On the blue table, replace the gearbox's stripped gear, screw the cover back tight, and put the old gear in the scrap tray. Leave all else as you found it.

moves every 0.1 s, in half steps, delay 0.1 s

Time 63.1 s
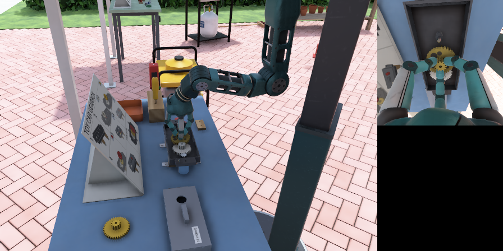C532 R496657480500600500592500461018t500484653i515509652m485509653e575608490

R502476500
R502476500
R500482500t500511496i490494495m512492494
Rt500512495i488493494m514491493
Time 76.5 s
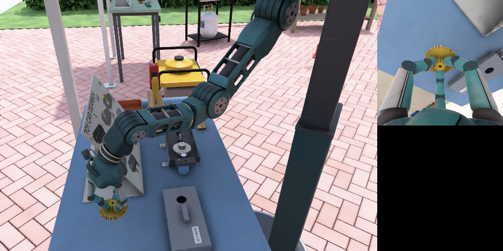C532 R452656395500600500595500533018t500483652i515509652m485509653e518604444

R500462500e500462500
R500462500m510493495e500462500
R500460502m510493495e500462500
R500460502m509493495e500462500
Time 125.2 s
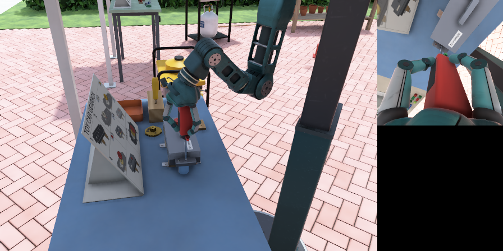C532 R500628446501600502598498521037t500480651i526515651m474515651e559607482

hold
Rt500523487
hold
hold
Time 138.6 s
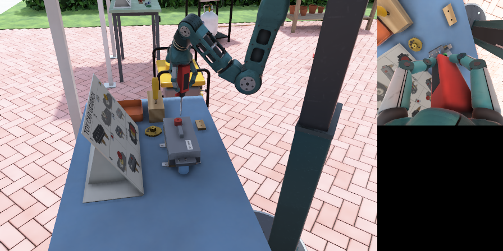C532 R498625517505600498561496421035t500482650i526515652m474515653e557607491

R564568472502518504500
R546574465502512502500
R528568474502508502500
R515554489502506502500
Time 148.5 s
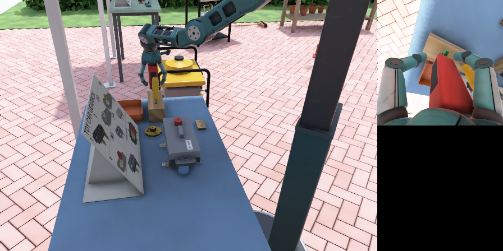C532 R463649577506600493510493401063t500461652i535520652m465520652e513576527

R500454500t500507499i490494498m510494498
R500432500t500502500i498499500m502499500
R500418500t500506499i493496498m507496498
R500410500t500499501i502501501m498501501
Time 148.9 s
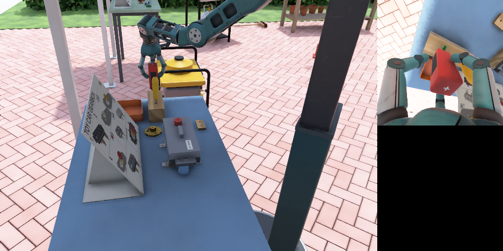C532 R462637578506600494510493401053t500464652i530517652m470517652e515578526

R498414494498498500500
R492428467498490500500
R484448437500480502500
R477480413500474502500
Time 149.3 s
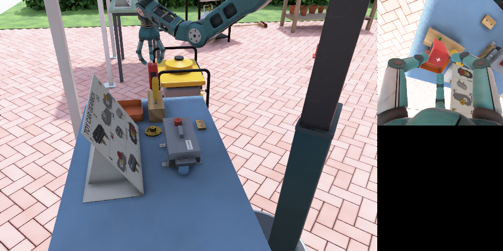C532 R461620573506600494515493401055t500464653i531518652m469518652e514578525

R478510403500472502500
R484534401500472504500
R493550407500474504500
R505562418500476502500
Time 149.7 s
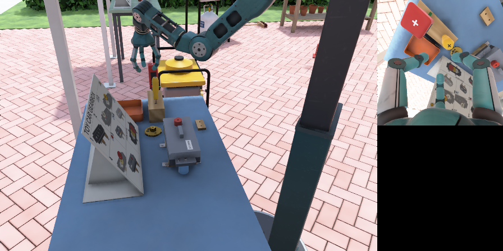C532 R457624552504600496535495407056t500464653i531518652m469518652e516586513

R512570425500476502500
R518576431502478504500
R524580435502480504500
R526584439502480504500
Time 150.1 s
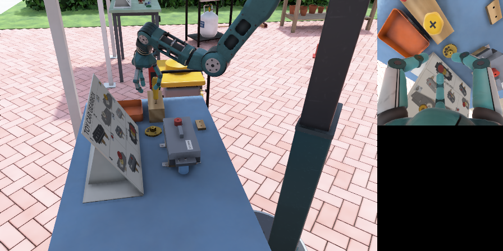C532 R460640536503600498551497414056t500464653i531518652m469518652e527596503

R525586443502480504500
R523590449500482502500
R518590459500484502500
R511580475502488502500
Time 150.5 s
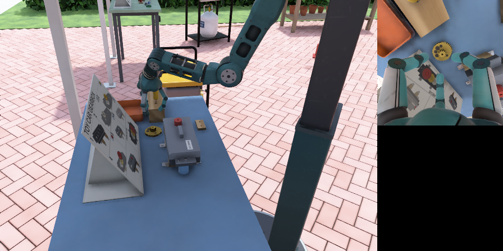C532 R465659524501600499563498423056t500464653i531518652m469518652e539602496

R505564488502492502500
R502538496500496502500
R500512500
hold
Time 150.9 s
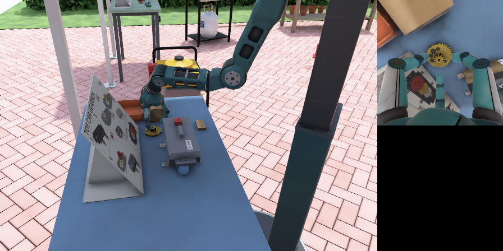C532 R466670521500600500567500426056t500464653i531518652m469518652e542604494

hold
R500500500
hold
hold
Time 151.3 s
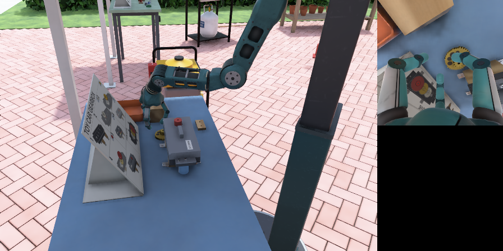C532 R466670521500600500567500426056t500464653i531518652m469518652e542604494

hold
hold
R523500489
R543500476
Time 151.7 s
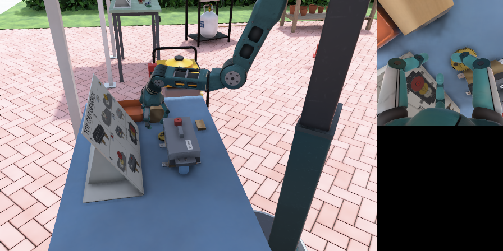C532 R467670521500600500567500426056t500464653i531518652m469518652e542604494

R552500471
R548498475
R529500484
R510502495
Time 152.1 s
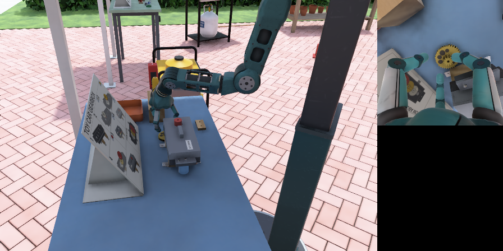C532 R477670515500600500567500426056t500464653i531518652m469518652e553607491

R500502500
hold
hold
hold
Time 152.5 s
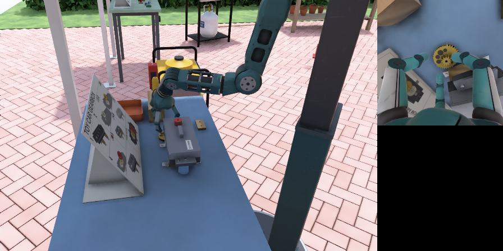C532 R477671515500600500567500426056t500464653i531518652m469518652e554607491

hold
R512508493t500505500i496498500m504498500
R521520485
R517530489t500505500i496498500m504497500
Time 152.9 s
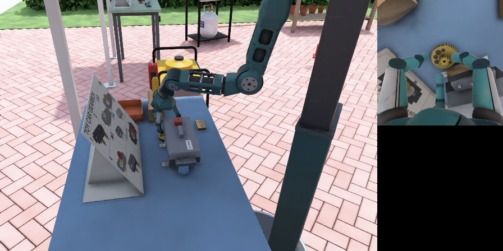C532 R479672514500600500567500426052t500466653i530517652m470517652e555607491

R508534494t500505500i496498500m504497500
R504524498t500505500i496498500m504498500
Rt500505500i496498500m504497500
Rt500505500i496498500m504497500
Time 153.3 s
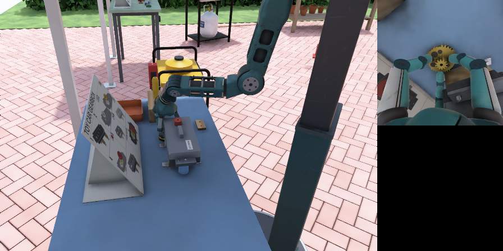C532 R480677513500600499567499426041t500472653i525515652m475515653e556607490

Rt500505500i496498500m504497500
Rt500505500i496498500m505497500
Rt500505500i496497500m505497500
Rt500505500i496497500m505497500
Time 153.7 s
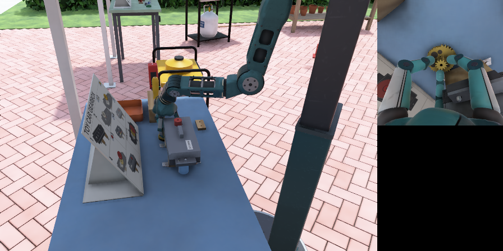C532 R480677513501600500567499426030t500479653i521512653m479512653e556607490

Rt500505500i495497500m505497500
Rt500505500i495497500m505497500
Rt500503500i495497500m505497500
Rt500500499i499500499m506497499
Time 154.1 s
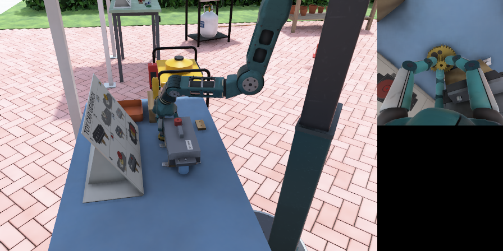C532 R480677513501600500567499426021t500484653i518511653m484509653e556607490

Rm506497499
Rt500504499i495497498m504498498
Rt500509497i489494496m508495496
Rt500513495i484491493m513493492
Rt500513494i483490491m515491491
R506500502i484490492
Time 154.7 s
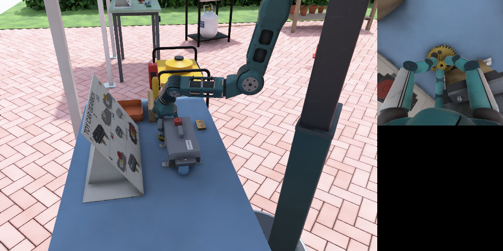C532 R480677512501600500567499426018t500485653i517510653m486508653e556607490

R506496502m514492492
R506486502
R508476500
R508474500
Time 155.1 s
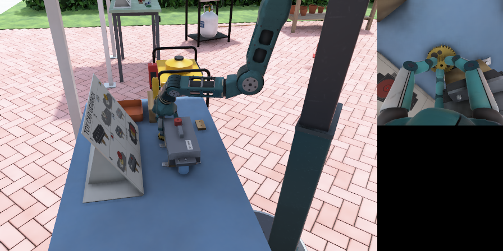C532 R480676513501600500567499426017t500485653i517510653m486508652e556607490

R508478500
R508484500
hold
R510494501
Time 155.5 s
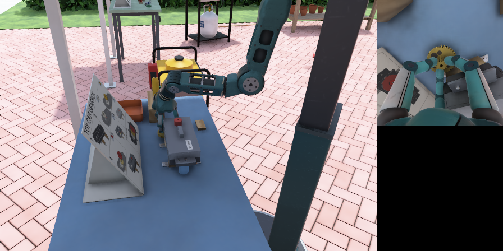C532 R480672513500600500567500425017t500485653i517510653m486508652e557607490

hold
R508496502
R496494508
R481490517
R464486526
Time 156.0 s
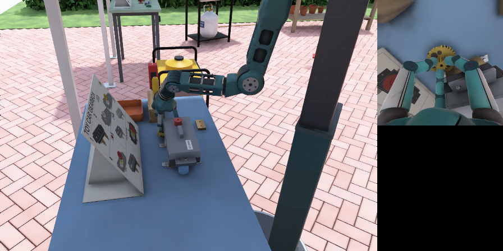C532 R479672513500600500567500425017t500485653i517510653m486508652e556607490

R454480531t500508496i489493494m510494495
R467466524i489493494
R481450517i488492494
R477436523500504500500t500509496i488492494
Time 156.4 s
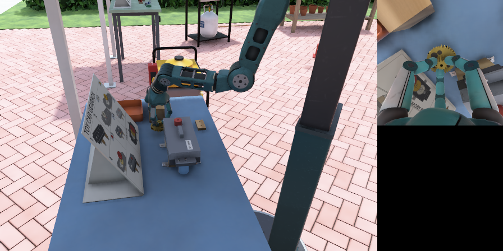C532 R472667519500600500567500426017t500485653i517510653m486508652e548605493

R464430538500508500500
R451438551500508500500
R441450559500508500500
R436456564500508500500
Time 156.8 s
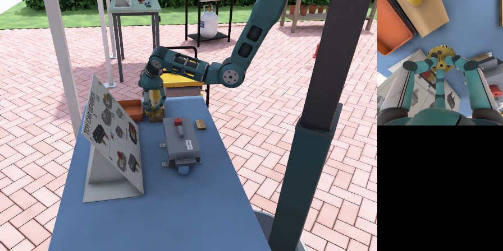C532 R464653527500600499564500423017t500485653i517510653m486508652e538602496

R436456564502508500500i489492494
R438456563502508500500t500510495i487491493m511494494
R440456561500508500500t500511495i486490493m512493494
R438456561500508500500t500512495i484490492m514492493
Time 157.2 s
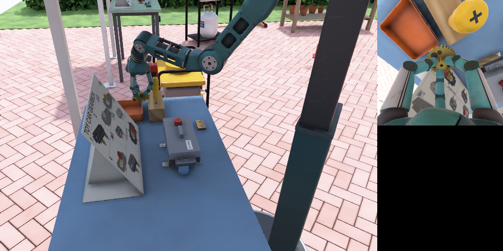C532 R450644541500600500559500419017t500485653i517510653m486508652e522593505

R438458561502506502500i485489492
R449464551502504502500t500512494i485489491
R464474538i485490492
R481484519500502500500i485489492
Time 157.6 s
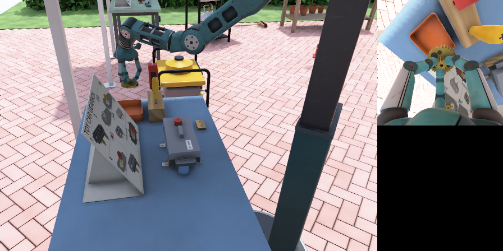C532 R437635554500600500555500417017t500485653i517510653m486508653e508578513

R494492506i485489492
Rt500510495i487491493m512494494
Rt500508496i489492494m510495495
Ri489492494
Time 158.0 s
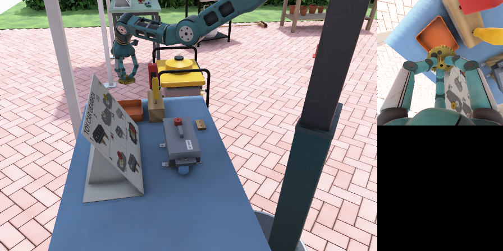C532 R435633556500600500554499416017t500485652i517510653m486508653e505573515

Ri489491494
Ri489491494
Ri489491494
Ri489491494
Ri489491494
Ri489491494
R500506502i489491494e500506500
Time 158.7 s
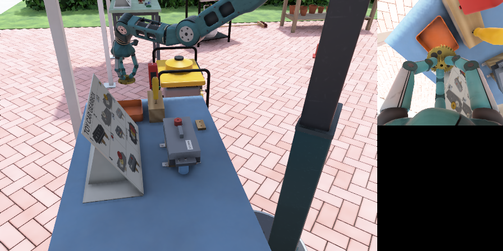C532 R435633556500600500555500416017t500485653i517510653m486508653e505574515

R500518502i489491494e500518500
R500530500i489491494e500532500
R500540500i489491494e500540500
R500548500i489491494e500544500
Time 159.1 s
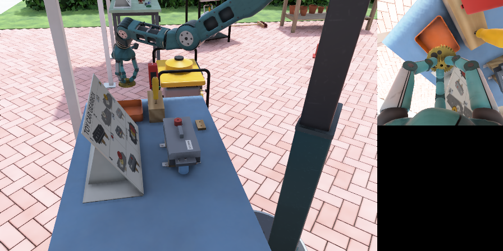C532 R435637556500600500555500416017t500485652i517510653m486508653e505577515

R500552500i489491494e500544500
R500550500i489491494m509495495e500542500
R500544500i489491494e500542500
R500540500i489491494e500544500
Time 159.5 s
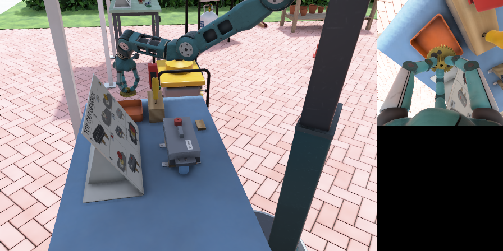C532 R435650556500600500555500416017t500485652i517510653m486508653e505587515

R500540500i489491494e500544500
R500544500i489491494e500544500
R500544500i489491494e500544500
R500542500i489491494e500544500
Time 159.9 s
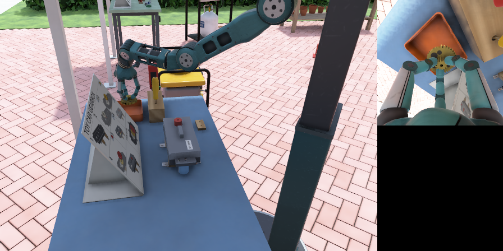C532 R435659556500600500555500416017t500485652i517510653m486508653e505597516

R500540500i489491494e500544500
R500542500i489491494e500544500
R500542500i489491494e500544500
R500536500i489491494e502544500
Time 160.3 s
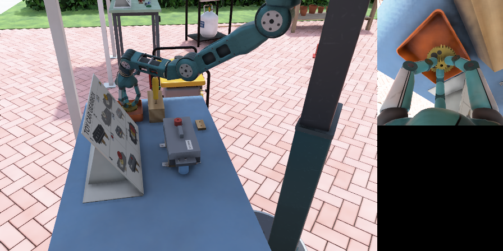C532 R435669556500600500555500416017t500485652i517510653m486508653e505606516

R500524500i489491494e502538500
R500512500i489491494
Rt501509496i489490494
Ri489490494
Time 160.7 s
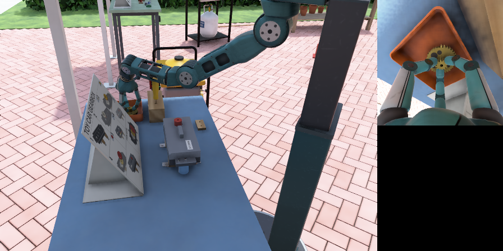C532 R434673556500600500555500416017t500485652i517510653m486508653e505614515

Ri489490494
Ri489490494
Ri489490494
R500506500i489490494
R500516500i489490494
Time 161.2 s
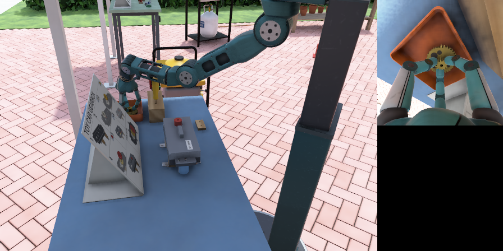C532 R434673556500600500555500416017t500485652i517510653m486508653e505613516

R500514500t501509496i489490494m509495496
Rt501509496i489490494
Rt501509496i489490494
Rt501509496i489490494
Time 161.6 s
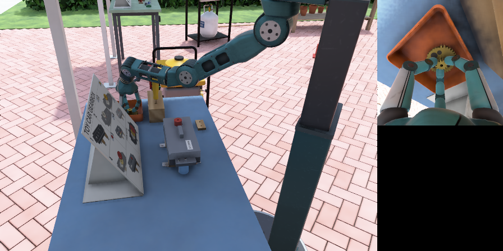C532 R434676556500600500555500416018t500485652i517510653m486508653e504613516

Rt501508497i490491495m508496496
Rt500504499i495496498m504498499
Rt500499500i501500500m499500500
hold
Rt500498499i501501499m499501499
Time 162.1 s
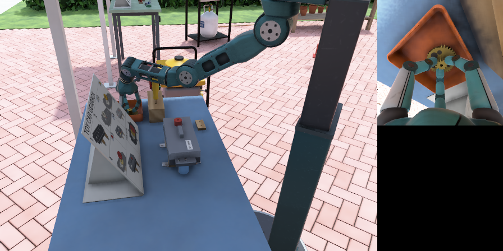C532 R434675556500600500555500416019t500484653i518510653m485509653e504613516

Rt500498499i502501499m498501499
Rt500496500i503502500m497502500
Rt500493500i506503500m493504500
Ri503502500
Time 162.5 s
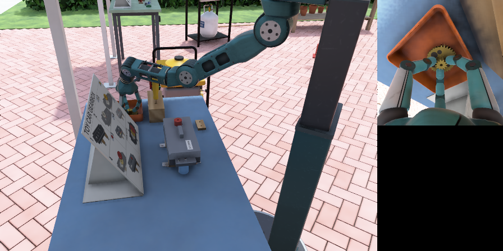C532 R435675556500600500555500416024t500481652i520512653m483510653e504613516

Rt500496500i501500500m496502500
hold
hold
R500470500t500496500i502501500m497502500
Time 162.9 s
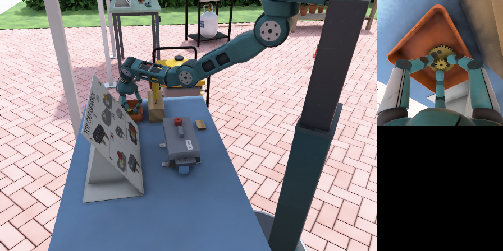C532 R434675556500600500555500416034t500475653i523513653m478513653e504613516

R500436500i503502500
R502414498
R502404498
R500398500t500499500
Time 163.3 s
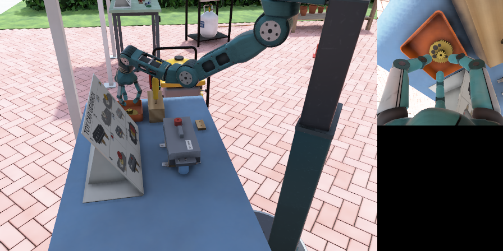C532 R435661556500600500554500416041t500471653i525515653m475514653e505613515

R500400500
R500416500
R500436500
R500464500
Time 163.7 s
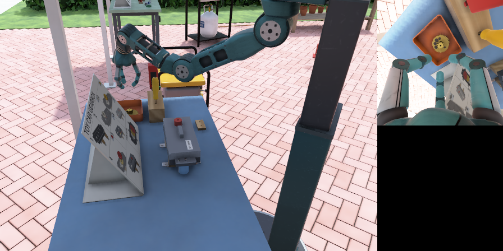C532 R435641556500600500555500416042t500471653i526515653m475514653e501608517

hold
hold
hold
hold
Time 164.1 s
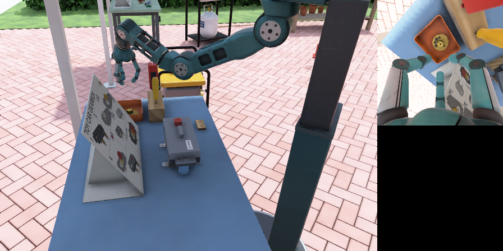C532 R435638556500600500555500416042t500471653i526515653m475514653e500606517

hold
hold
hold
hold
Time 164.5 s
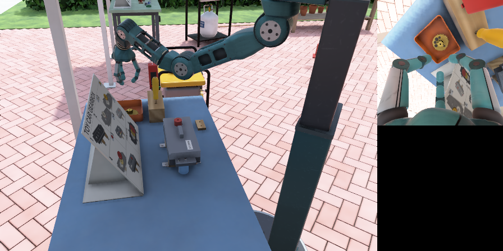C532 R435638556500600500555500416042t500471653i526515653m475514653e500606517

hold
hold
hold
hold
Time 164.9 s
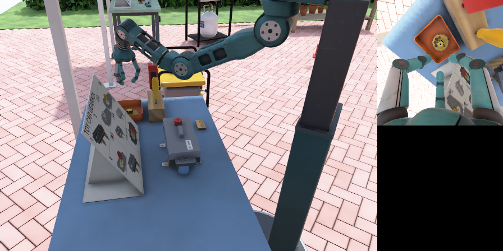C532 R435638556500600500555500416042t500471653i526515653m475514653e500606517

done
